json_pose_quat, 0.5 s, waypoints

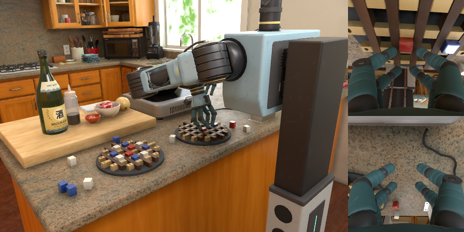R 534 -235 119, -1 0 -100, 3 -100 0, 34, tips 19 -25 131, 19 25 131, -19 25 131, -19 -25 131. L 319 -17 58, -35 -2 -94, 8 -100 -1, 30, tips 18 24 131, 19 -23 131, -19 -15 129, -19 15 129. Base. Camera -426 784 469, 73 -61 -32, -65 -76 -2
{"right": {"position": [0.534, -0.235, 0.119], "rotation": [0.001, -1.000, -0.013, 0.003], "gripper": 0.034, "thumb": [0.019, -0.025, 0.131], "index": [0.019, 0.025, 0.131], "middle": [-0.019, 0.025, 0.131], "ring": [-0.019, -0.025, 0.131]}, "left": {"position": [0.319, -0.017, 0.058], "rotation": [0.003, 0.984, 0.038, -0.176], "gripper": 0.030, "thumb": [0.018, 0.024, 0.131], "index": [0.019, -0.023, 0.131], "middle": [-0.019, -0.015, 0.129], "ring": [-0.019, 0.015, 0.129]}, "base": [0.000, 0.000, 0.000]}

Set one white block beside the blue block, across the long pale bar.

{"right": {"rotation": [0.000, -1.000, -0.013, 0.003], "middle": [-0.019, 0.024, 0.130]}, "left": {"position": [0.314, 0.068, 0.113], "rotation": [0.013, 0.980, 0.109, -0.167], "gripper": 0.032, "thumb": [0.019, 0.024, 0.131], "index": [0.019, -0.024, 0.131], "middle": [-0.019, -0.023, 0.131], "ring": [-0.019, 0.023, 0.130]}}
